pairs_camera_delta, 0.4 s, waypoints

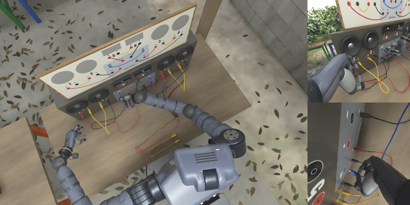R -222 -17 1277, -93 9 35, 36 14 92, 0, tips 17 36 107, 18 55 109, 7 46 61, -10 44 55, -22 42 50. L -418 180 1148, 44 -15 89, 26 96 3, 12, tips 17 -28 106, 17 -66 108, 7 -44 74, -10 -40 66, -21 -39 60. Base. Camera 1355, 0 -29 -96

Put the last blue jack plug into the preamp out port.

R: position x=+0 y=+0 z=+0 rotation rx=+0.0 ry=+0.0 rz=+0.1 grip=+1 thumb thumb_x=+3 thumb_y=+14 thumb_z=-8 index index_x=+3 index_y=-15 index_z=-9 middle middle_x=+0 middle_y=-1 middle_z=+1 ring ring_x=+0 ring_y=-1 ring_z=+1 little little_x=+0 little_y=+0 little_z=+0 | L: position x=+0 y=+0 z=+0 rotation rx=-0.2 ry=-0.2 rz=-0.2 grip=-1 thumb thumb_x=+0 thumb_y=+0 thumb_z=+0 index index_x=+0 index_y=+0 index_z=+0 middle middle_x=+0 middle_y=+0 middle_z=+0 ring ring_x=+0 ring_y=+0 ring_z=+0 little little_x=+1 little_y=+0 little_z=+0 | base forward=+0 left=+0 turn_left=+0.0
